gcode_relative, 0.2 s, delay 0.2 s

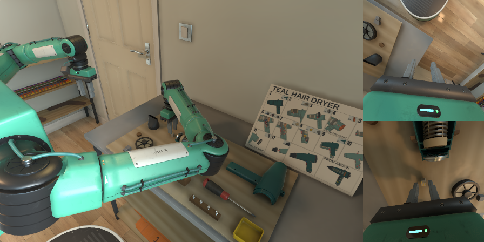R 637 -80 54, -1 -1 -100, -100 -8 1, 26. L 434 247 209, -1 -1 -100, -35 94 0, 40. Base. Camera 67 -594 651, 63 51 -58, 64 -77 2

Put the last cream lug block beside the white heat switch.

T1 G91 G1 X0.2 Y0.1 Z-4.8
